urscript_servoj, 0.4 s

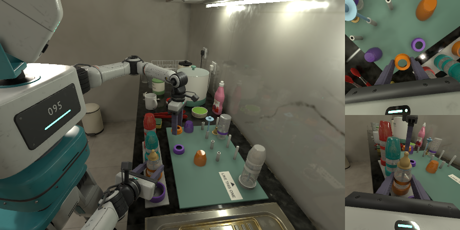R joints 86 26 -127 115 -49 -20 -54, 378 120 57, 21 91 -37, 97 -23 -1, 54. L joints 87 67 -88 103 -92 89 20, 445 358 81, 1 0 -100, -27 -96 0, 55. Torso joints 384. Base. Camera 498 -359 589, -9 86 -51, 99 12 3
servoj([1.5089, 0.4577, -2.2086, 2.0116, -0.8513, -0.3531, -0.9370]) # right
rq_move(148) # right
servoj([1.5219, 1.1690, -1.5384, 1.8004, -1.5978, 1.5572, 0.3561]) # left
rq_move(146) # left
set_torso([0.384])
set_base([0.000, 0.000, 0.0000])

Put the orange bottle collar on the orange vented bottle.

servoj([1.5104, 0.4556, -2.2097, 2.0100, -0.8474, -0.3509, -0.9356]) # right
rq_move(167) # right
servoj([1.6518, 1.1315, -1.4766, 1.8176, -1.4990, 1.7257, 0.7090]) # left
rq_move(162) # left
set_base([0.000, 0.000, -0.0001])
